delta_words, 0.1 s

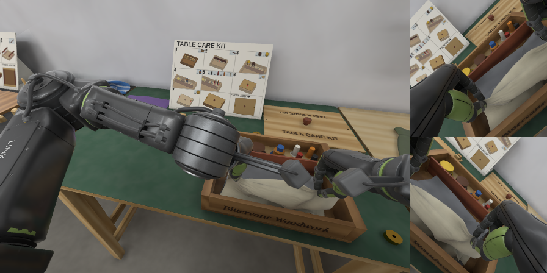R 245 320 222, -2 99 11, 2 -11 99, 0, tips 15 39 123, 17 53 123, 6 45 63, -10 43 56, -22 41 51. L 73 319 259, 7 99 9, -43 11 -90, 0, tips 15 -40 123, 17 -52 124, 7 -45 63, -10 -43 56, -22 -42 51. Base. Camera 416, 0 63 78, 100 0 0

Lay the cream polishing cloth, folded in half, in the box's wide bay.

R right 3 down 10 away 11 tipaway 2 tipright 1t503523490i504479490m500500501r500500500l500501501 L right 3 down 10 away 11 tipaway 2t504475488i505523488r500500500l501500500 B500500500
